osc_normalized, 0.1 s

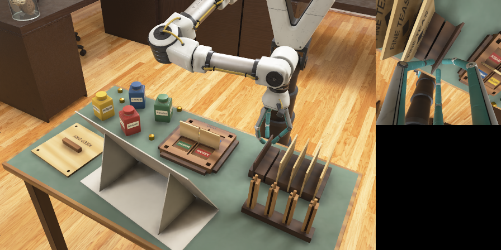R 324 22 888, 0 0 -100, -12 -99 0, 24, tips 0 -18 199, 16 9 200, -16 9 199. Base. Camera 1285 149 1691, -71 -32 -62, -41 91 0

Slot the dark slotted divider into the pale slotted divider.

[-0.004, 0.003, -0.031, 0.002, 0.001, -0.012, 0.83, 0.000, 0.000, 0.000, 0.000, 0.000, 0.000, 0.000, 0.000, 0.000, 0.000, 0.000, 0.000]
